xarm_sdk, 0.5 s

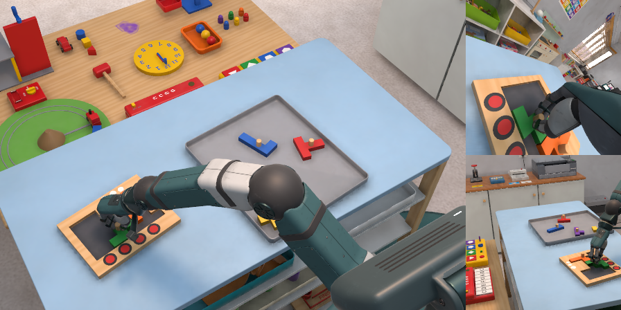R 682 193 41, 6 -7 -100, 95 32 3, 7, tips 16 35 124, 24 58 125, 7 56 125. Base. Camera -84 586 1277, 44 -47 -77, -73 -69 0
arm.set_servo_cartesian([682.2, 193.0, 40.5, 178.3, 4.8, 108.7])
arm.set_gripper_position(59)
arm.move_thumb(15.5, 35.3, 124.0)
arm.move_index(23.5, 57.7, 125.4)
arm.move_middle(6.6, 56.0, 124.9)
base.move(0.0, 0.0, 0.0)

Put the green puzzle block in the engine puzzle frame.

arm.set_servo_cartesian([682.4, 192.9, 40.3, 178.6, 5.0, 109.0])
arm.set_gripper_position(84)
arm.move_thumb(15.5, 33.0, 124.1)
arm.move_index(23.7, 59.9, 125.7)
arm.move_middle(6.6, 58.3, 125.1)
base.move(0.1, 0.0, 0.0)
